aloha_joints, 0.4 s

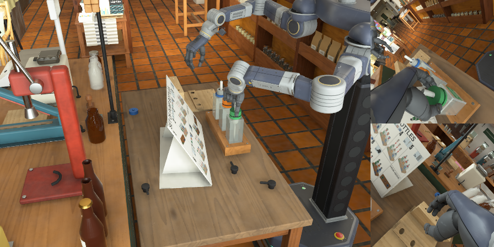R joints 69 96 -91 93 89 -52 11, 543 -315 225, 0 0 -100, 96 26 0, 23, tips 15 28 124, 24 66 125, 7 66 125, -10 40 66, -21 39 59. L joints 35 86 -92 83 119 -67 -65, 468 54 170, 4 -1 -100, 26 97 0, 37, tips 16 -20 124, 24 -72 125, 7 -73 125, -10 -43 56, -22 -41 51. Torso joints 598. Base. Camera 908 1217 861, -17 -84 -52, -98 21 -2
[0.609, 1.507, -1.610, 1.441, 2.072, -1.171, -1.141, 0.39, 0.016, -0.020, 0.124, 0.024, -0.072, 0.125, 0.007, -0.073, 0.125, -0.010, -0.043, 0.056, -0.022, -0.041, 0.051, 1.212, 1.680, -1.590, 1.625, 1.561, -0.904, 0.185, 0.24, 0.015, 0.028, 0.124, 0.024, 0.066, 0.125, 0.007, 0.066, 0.125, -0.010, 0.040, 0.066, -0.021, 0.039, 0.059, 0.598, 0.000, 0.000, 0.000]

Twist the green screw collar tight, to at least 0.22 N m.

[0.555, 1.491, -1.583, 1.358, 2.100, -1.294, -1.307, 0.24, 0.016, -0.047, 0.117, 0.022, -0.058, 0.122, 0.006, -0.058, 0.120, -0.010, -0.043, 0.056, -0.021, -0.041, 0.051, 1.212, 1.679, -1.591, 1.625, 1.560, -0.903, 0.184, 0.24, 0.015, 0.028, 0.124, 0.024, 0.065, 0.125, 0.007, 0.066, 0.125, -0.010, 0.040, 0.065, -0.021, 0.039, 0.060, 0.598, 0.000, 0.000, 0.000]
